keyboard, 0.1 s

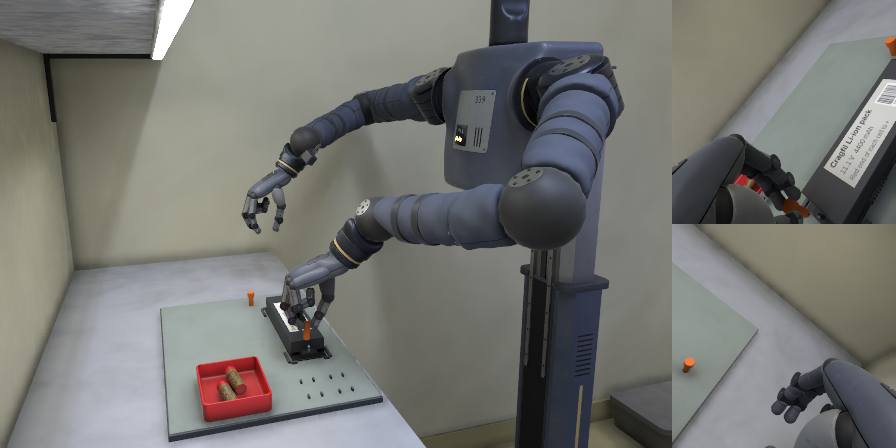R -169 321 1325, 0 100 0, -95 0 -31, 28, tips 15 25 125, 23 68 126, 6 68 125, -10 40 66, -21 39 60. L -54 391 922, -9 100 1, 99 9 -12, 6, tips 16 -35 124, 24 -56 125, 6 -56 125, -10 -42 56, -22 -41 51. Base. Camera 477, 0 23 97, 100 1 0

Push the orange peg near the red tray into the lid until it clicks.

R> x1 L> d1 f1 w1 x6
